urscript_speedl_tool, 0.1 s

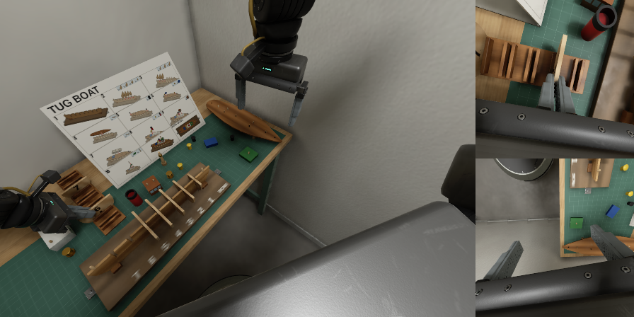R 62 280 350, 1 100 0, -88 1 47, 110. L -429 546 227, 26 90 35, 81 0 -59, 5. Base. Camera 598, 0 79 61, 100 0 0

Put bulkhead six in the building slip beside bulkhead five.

speedl(in_tool([0.000, 0.000, 0.000, 0.00, 0.00, 0.00]), a=5) # right
rq_move(0) # right
speedl(in_tool([0.068, 0.046, -0.127, -0.21, 0.01, 0.43]), a=5) # left
rq_move(255) # left
set_base([0.000, 0.000, 0.00])
